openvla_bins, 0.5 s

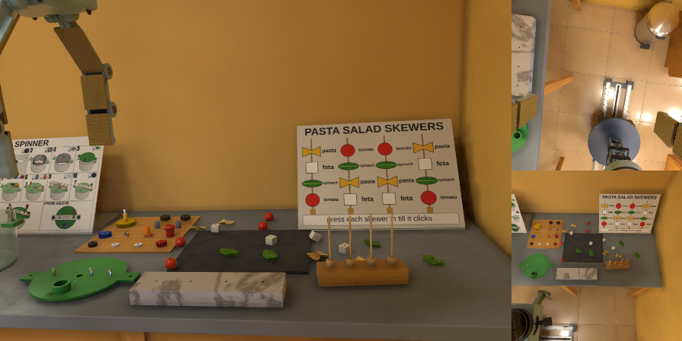R -220 -13 481, 6 98 21, -16 22 -96, 176. Base. Camera 404, -6 -98 -21

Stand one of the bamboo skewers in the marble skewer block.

128 128 128 128 128 128 255 141 128 136
